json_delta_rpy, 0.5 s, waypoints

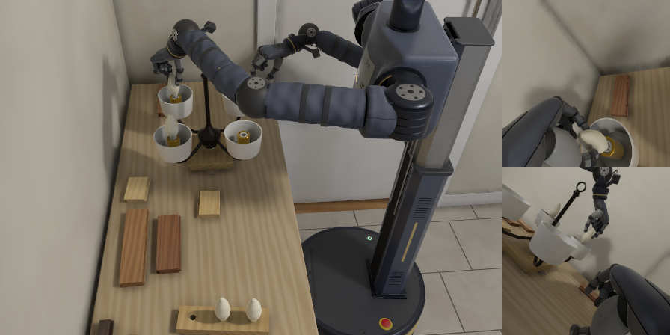R 393 -324 962, 47 24 -85, 76 38 53, 32, tips 15 14 124, 15 79 126, 6 44 74, -10 40 66, -21 39 60. L 653 -148 1067, 0 0 -100, -74 67 0, 16, tips 14 -26 124, 16 -69 125, 6 -45 70, -10 -42 61, -22 -41 56. Base. Camera 390 1093 1894, 2 -72 -69, -100 -2 0

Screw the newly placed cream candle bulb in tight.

{"right": {"position": {"x": -0.3, "y": 0.2, "z": 0.2}, "rotation": {"roll": -0.2, "pitch": 0.5, "yaw": 0.6}, "thumb": {"thumb_x": 0.2, "thumb_y": -0.1, "thumb_z": 0.0}, "index": {"index_x": 0.0, "index_y": 0.1, "index_z": 0.0}, "middle": {"middle_x": -0.2, "middle_y": -0.1, "middle_z": 0.2}, "ring": {"ring_x": -0.1, "ring_y": -0.1, "ring_z": -0.4}, "little": {"little_x": 0.4, "little_y": 0.3, "little_z": -0.1}}, "left": {"position": {"x": -0.1, "y": -0.2, "z": 0.4}, "rotation": {"roll": -0.1, "pitch": 0.1, "yaw": 0.4}, "grip": 0.00, "thumb": {"thumb_x": -2.7, "thumb_y": -19.4, "thumb_z": -4.4}, "index": {"index_x": 3.9, "index_y": 19.1, "index_z": -5.3}, "middle": {"middle_x": 0.0, "middle_y": 0.0, "middle_z": 0.1}, "ring": {"ring_x": -0.1, "ring_y": 0.1, "ring_z": -1.4}, "little": {"little_x": 0.7, "little_y": -0.1, "little_z": -0.8}}, "base": {"forward": 0.2, "left": 0.1, "turn_left": 0.0}}
